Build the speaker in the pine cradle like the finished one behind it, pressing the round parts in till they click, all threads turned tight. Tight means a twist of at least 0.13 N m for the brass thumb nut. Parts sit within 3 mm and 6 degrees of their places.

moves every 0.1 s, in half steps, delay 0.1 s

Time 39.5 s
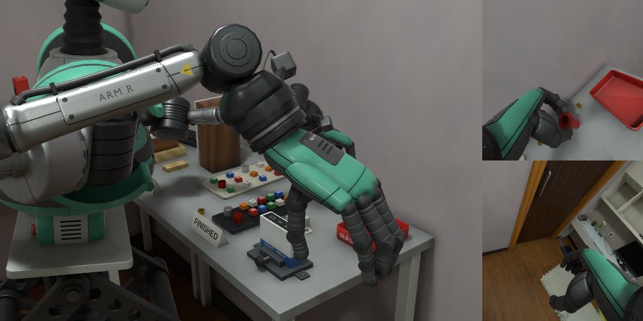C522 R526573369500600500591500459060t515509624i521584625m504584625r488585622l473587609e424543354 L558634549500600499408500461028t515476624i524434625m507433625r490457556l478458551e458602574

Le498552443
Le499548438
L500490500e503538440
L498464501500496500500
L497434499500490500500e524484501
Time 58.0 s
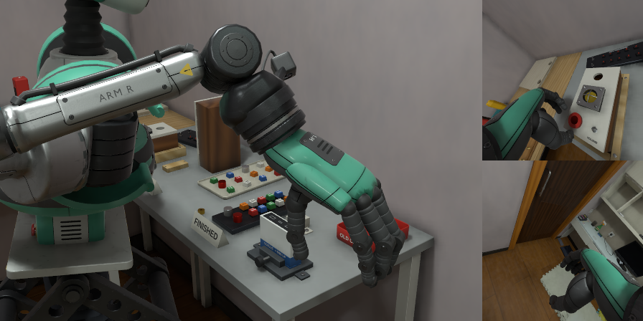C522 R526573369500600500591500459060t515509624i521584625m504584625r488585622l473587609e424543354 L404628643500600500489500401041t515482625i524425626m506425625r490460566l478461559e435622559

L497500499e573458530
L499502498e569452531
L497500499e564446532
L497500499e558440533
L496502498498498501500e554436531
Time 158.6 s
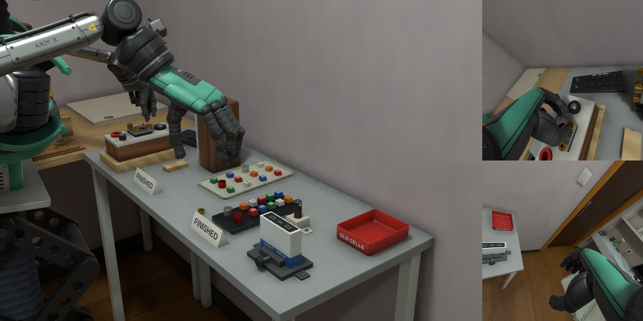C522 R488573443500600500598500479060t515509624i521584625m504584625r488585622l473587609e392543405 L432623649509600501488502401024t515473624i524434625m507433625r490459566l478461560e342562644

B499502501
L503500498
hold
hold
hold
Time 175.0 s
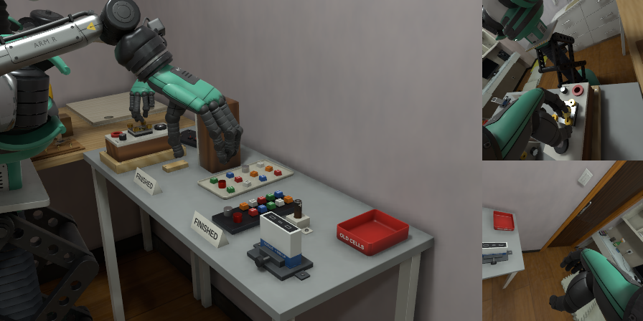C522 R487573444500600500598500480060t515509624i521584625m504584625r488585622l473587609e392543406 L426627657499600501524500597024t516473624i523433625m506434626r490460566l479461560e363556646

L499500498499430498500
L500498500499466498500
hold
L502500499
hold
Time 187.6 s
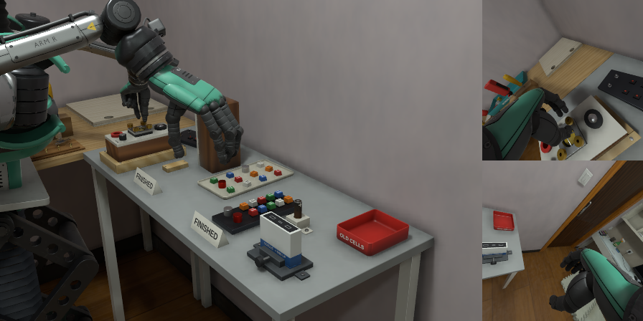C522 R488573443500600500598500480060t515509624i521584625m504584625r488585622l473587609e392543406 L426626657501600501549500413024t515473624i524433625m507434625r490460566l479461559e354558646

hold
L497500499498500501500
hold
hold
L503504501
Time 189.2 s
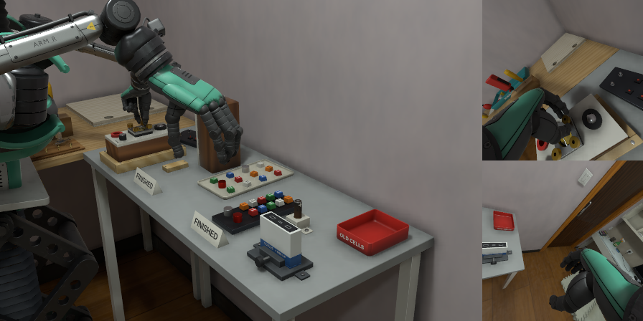C522 R487573443500600500598500480060t515509624i521584625m504584625r488585622l473587609e392542406 L426630657500600500551500414015t515468624i524438625m507438625r490460566l479461559e357559646

Lt500496500i500505500m500505500
Lt501500500i500501500m500501500
Lt501495498i499503498m499502498
Lt501489496i499505497m499505497r500500497l500500498
Lt501486495i499507497m499506497l501500497
Lt501487496r500500497
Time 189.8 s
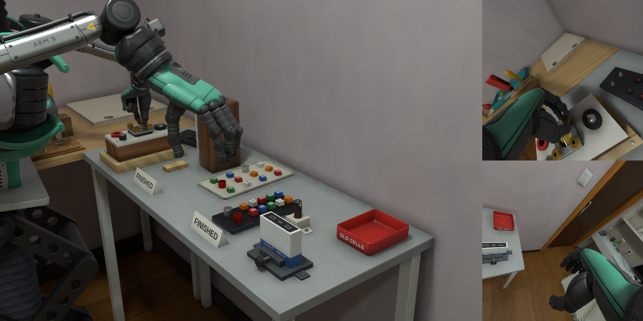C522 R487573443500600500598500480060t515509624i521584625m504584625r488585622l473587609e392542406 L426630657500600500551500414010t515466624i524441625m506442625r490460564l479461558e357559646

L500498500r500500497l501499497
Lr500500497
Lr500500497l500500498
L500498500500506500500r500500497l500500498
L500498500500544500500
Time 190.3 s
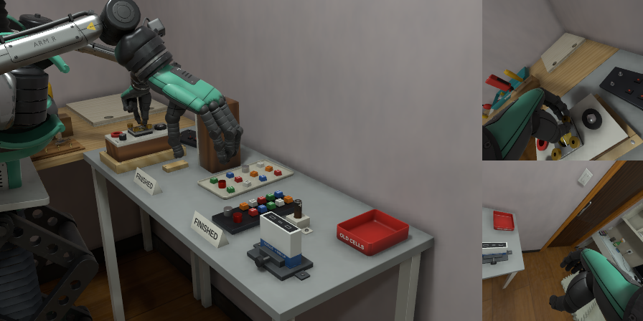C522 R487573443500600500598500480060t515509624i521584625m504584625r488585622l473587609e392542406 L426630657500600500550500414009t515465624i524442625m506442625r491460560l479460554e357559646

L498498501499584498500r500499498l500499498
L498498501499604498500
L498498501501606497500
L500498500501608497500t500488496r499499499l500499499
L500498500501608497500
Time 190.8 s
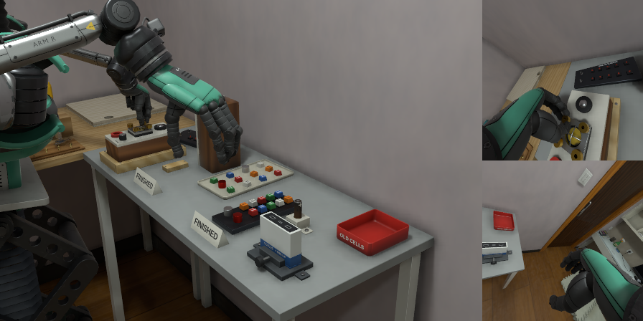C522 R487573443500600500598500480060t515509624i521584625m504584625r488585622l473587609e392542406 L426630657500600499473499404008t516465624i524442625m506442625r491459558l479459552e338560644

L500498500499602498500
L499500498499596498500r500499499
L500500500499590498500e466502482
L500498500499582498500
L500498500499578498500
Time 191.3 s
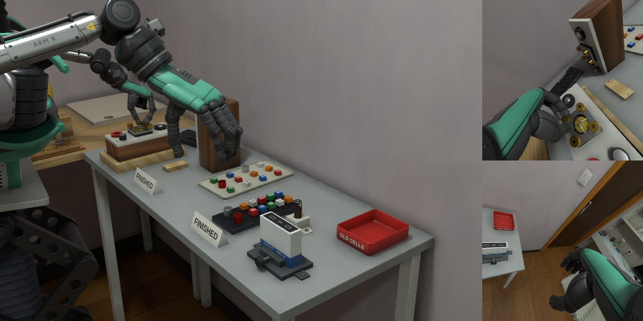C522 R487573443500600500598500480060t515509624i521584625m504584625r488585622l473587609e392543406 L425630657499600500408499460008t515465624i524442625m506442625r490458556l478459551e321560638

L500498500501578497500
L500498500501578497500
L502498499499580498500
L502498499499590498500
L502498499499600498500e569496528
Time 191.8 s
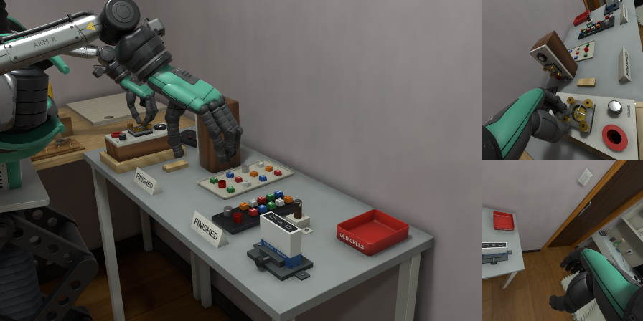C522 R487573443500600500598500480060t515509624i521584625m504584625r488585622l473587609e392543406 L425630657499600500405499530008t515465624i524442625m506442625r490458556l478459551e325560640

L502498499499604498500
L502498499502608499500e595492523
L502498499502608499500
L502498499500608500500
L502498499500608500500
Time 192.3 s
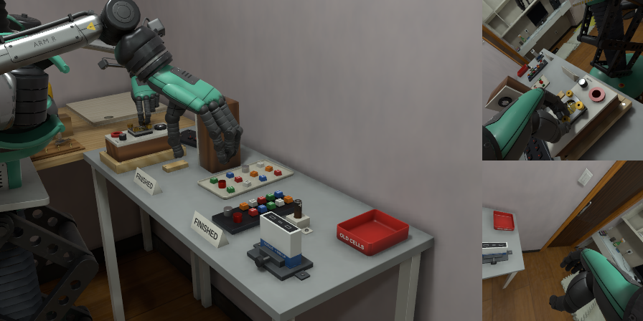C522 R487573444500600500598500480060t515509624i521584625m504584625r488585622l473587609e392543406 L426630658501600500471500596008t515465624i524442625m506442625r490458556l478459551e348559646

L502498499501610502500e596496496
L501500497501610502500
L501498497503608501500
L499500498503608501500e549490491
L499500498501602502500t499491497i498505498m500504498r500499500
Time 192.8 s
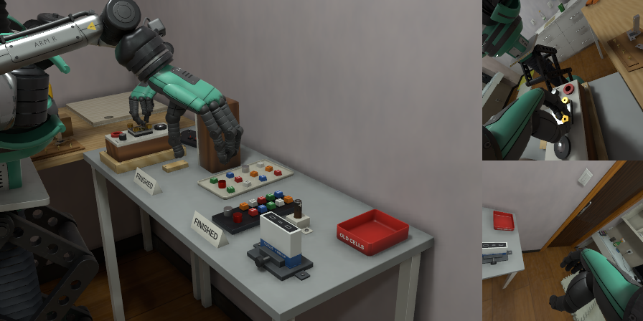C522 R488573444500600500598500480060t515509624i521584625m504584625r488585622l473587609e392543406 L426630657501600500564500577008t516465624i524442625m506442625r490458556l478459551e370559645

L499498498501566502500t500497499i499502499m500501499
Lt500501500i500499500m500499500r500501500
L497500499503504501500t500501500i501499500m500498500r500501500
Lt499502500i500498500m500498500
Lt499502500i500498500m500497500
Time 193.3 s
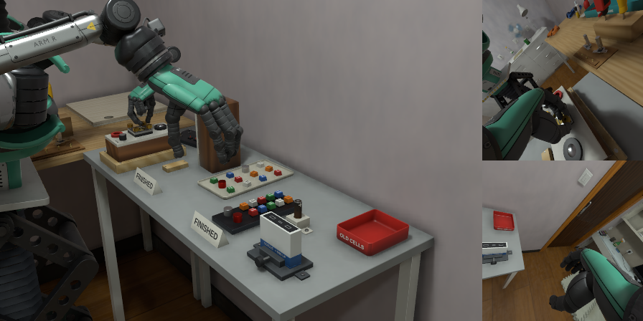C522 R487573443500600500598500480060t515509624i521584625m504584625r488585622l473587609e392542406 L426630657500600500589500546012t516468624i524440625m506441625r490459556l478459551e374557644

L500500500t499504500i500495500m500494500r500500501l500501501
Lt499504500i500495500r500501502l500501504
Lr500501506l500501503
L500488500r500501505l501501506
L500476500500498500500m501499501
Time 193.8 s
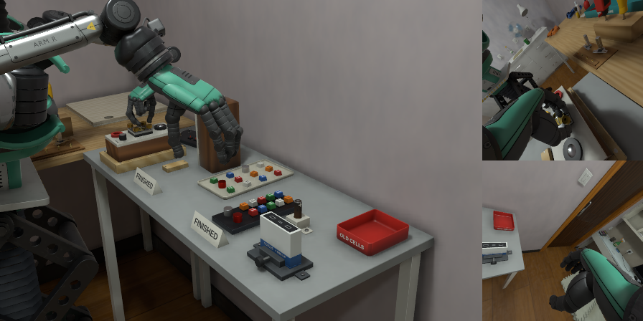C522 R487573443500600500598500480060t515509624i521584625m504584625r488585622l473587609e392543406 L426630657500600500589500546022t515472624i524435625m506435625r490460560l478460555e374557644

L498478501500466500500r500500502l501501504
L498490501500424500500r500500502l500500502e482502505
L498498501500398500500r500500502l500500501e467504508
L499500503500392500500r500500502
L498498501500392500500r500500502
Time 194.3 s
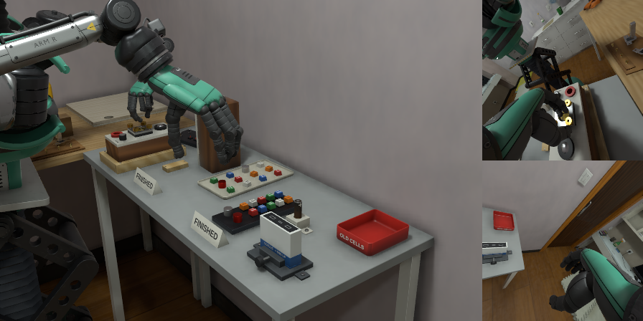C522 R488573443500600500598500480060t515509624i521584625m504584625r488585622l473587609e392543406 L426627657500600501550499587023t515473624i524434625m507434626r490460564l479461559e369557645

L497500499500392500500
L497498499499392498500e407496502
L497498499499392498500
L499498498499392498500
L498500497499392498500
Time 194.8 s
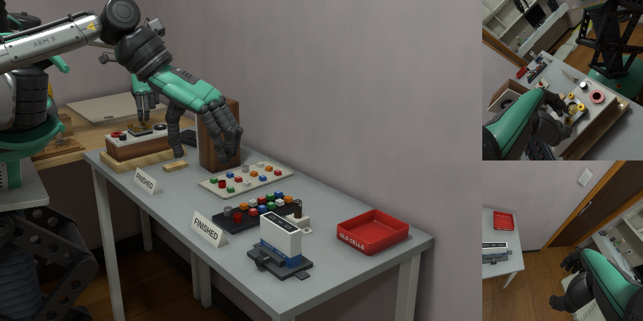C522 R487573443500600500598500480060t515509624i521584625m504584625r488585622l473587609e392543406 L425627658499600500455499589023t515473624i524434625m507434626r490460566l479461559e348558646

L498500497500392500500
L501498497502392499500
L501498497502400499500
L501498497502412499500
L501500497500418500500
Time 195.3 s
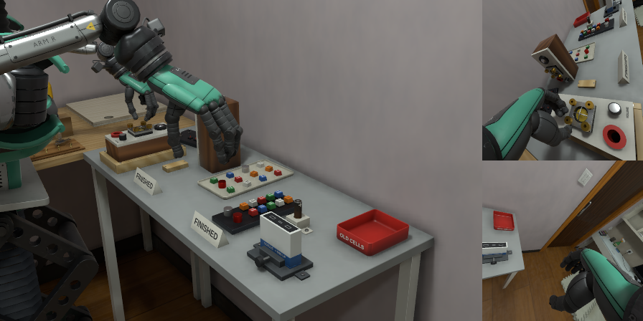C522 R487573443500600500598500480060t515509624i521584625m504584625r488585622l473587609e392543406 L425627657499600500401499515023t515473624i524434625m507434626r490460566l479461559e325559639

L502498499500420500500
L501500497500420500500e491504494
L502498499502418499500
L503498501502412499500
L503498501502406499500
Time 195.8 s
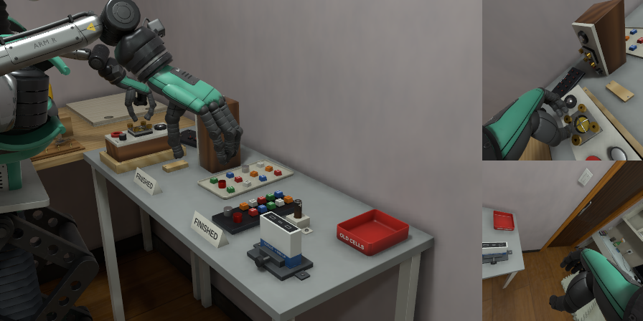C522 R487573443500600500598500480060t515509624i521584625m504584625r488585622l473587609e392543406 L425627657499600499417499444023t515473624i524434625m507434626r490460566l479461559e320560637

L503500501501398502500
L501500502501394502500e589494537
L503500501501392502500
L502498503501390502500e612486527
L500502500499390503500
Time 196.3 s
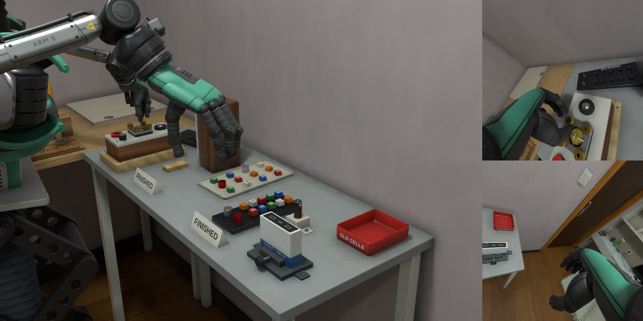C522 R487573443500600500598500480060t515509624i521584625m504584625r488585622l473587609e392542406 L426626656501600500496500400023t515473624i524434625m507434626r490460566l479461559e337559644

L501498502501402504500
L501500497499440506500
L499500498499478503500
hold
hold
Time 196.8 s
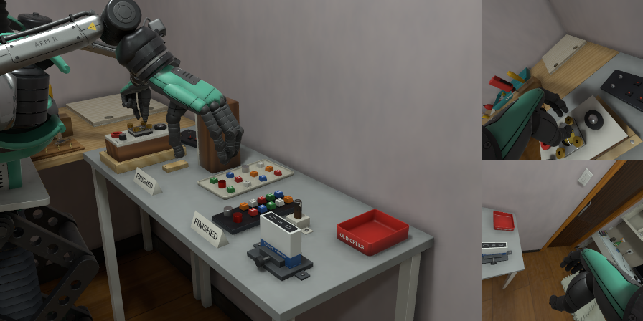C522 R488573443500600500598500480060t515509624i521584625m504584625r488585622l473587609e392543406 L426626656500600500551500414023t515473624i524434625m507434626r490460566l479461559e356558646

L500500500
hold
L503504501
L504508502
L501514502
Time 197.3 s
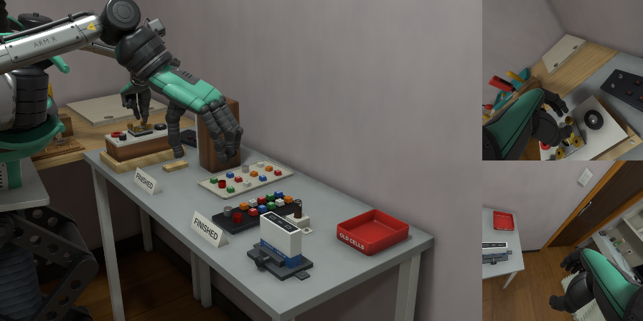C522 R488573443500600500598500480060t515509624i521584625m504584625r488585622l473587609e392543406 L426627656500600500551500414023t515473624i524434625m507434626r490460566l479461559e356559646

L500516500
L500512500
L500506500
hold
Li500499501m500501500
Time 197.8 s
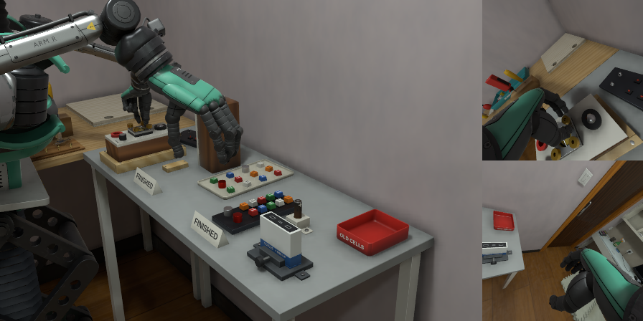C522 R487573443500600500598500480060t515509624i521584625m504584625r488585622l473587609e392543406 L426630657500600500551500414023t515473624i524434625m507434626r490460566l479461559e357560646

Lt500496501i500503501m500506500
Lt500496500i499504500
L498500501t500496500i499506500m500506500
Lt500495500i500506500m500506500
Li500505500m500500499
Lt500501500i500506499
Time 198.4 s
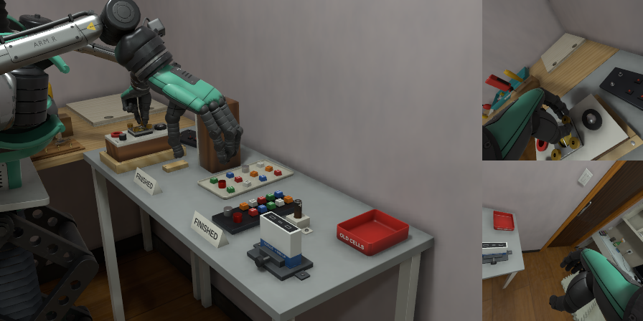C522 R487573443500600500598500480060t515509624i521584625m504584625r488585622l473587609e392543406 L426630657500600500551500414013t515468624i524439626m507440626r490460566l479461559e357560646

Li500507499
Lt500494498i499503499m499505499
Lt501488497i499505498m499507498r500500498l500500498
Lt501487496m499508498r500500497
Lt501490498i499505498m500505499l501500497
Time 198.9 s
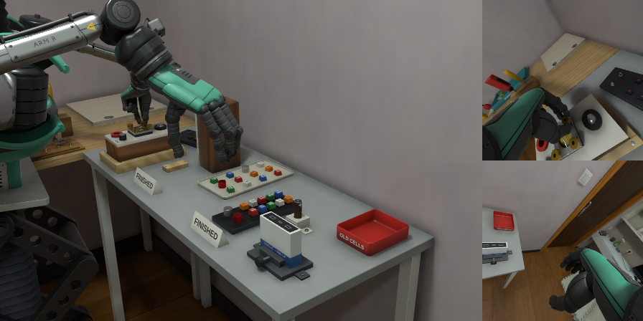C522 R487573443500600500598500480060t515509624i521584625m504584625r488585622l473587609e392543406 L426630657500600500551500414010t515467624i524443626m506441625r490460566l479461559e357560646

L500498500t501490497r500500497
Li498506498m500505498r500500497l501499498
Ll500500498
L500500500500528500500r500500497l500500498
L500500500499570498500
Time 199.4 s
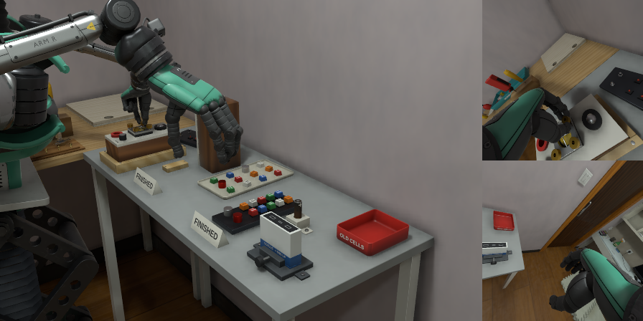C522 R487573443500600500598500480060t515509624i521584625m504584625r488585622l473587609e392543406 L426630657500600500551500414009t515466624i524443625m506442625r491460561l479460555e357560646

L498498501499598498500t500490497r500499497l500499498
L497498499499606498500
L499500498500606500500t500488497m500505498l500499498
L499500498500608500500t500487496i499507497m500506497r499499498
L499500498499604498500t500485495m500507497
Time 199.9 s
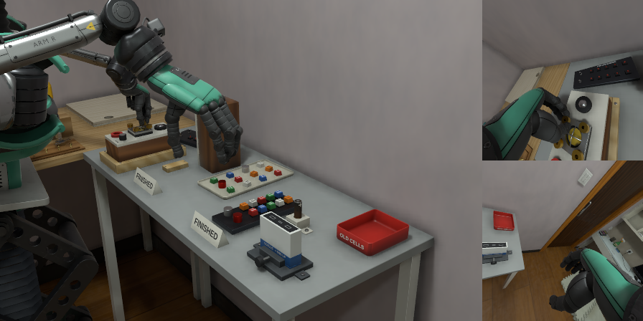C522 R487573443500600500598500480060t515509624i521584625m504584625r488585622l473587609e392543406 L426630657499600499471499404009t515467624i523443625m506442625r491459558l479459553e335560643

L497500499498598497500r499499499l500499499
L498500501498592497500t501486496r500498499e458502477
L500500500499586498500
L500498500499580498500
L500498500499576498500
